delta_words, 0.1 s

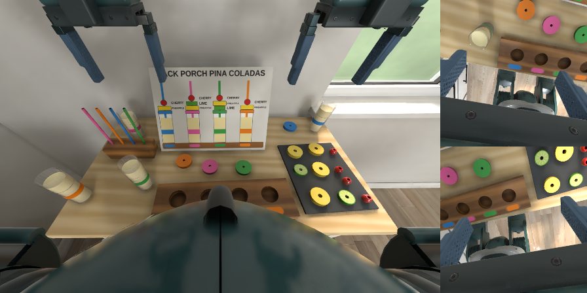R 192 120 266, 0 100 0, 100 0 -1, 110. L -168 121 275, 0 100 0, 100 0 0, 110. Base. Head 0 50. Camera 471, 0 77 64, 100 0 0

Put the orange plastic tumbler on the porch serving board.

R right 26 down 9 away 4 cw 3 close 38 L left 23 down 14 near 3 ccw 1 close 38 B500500500
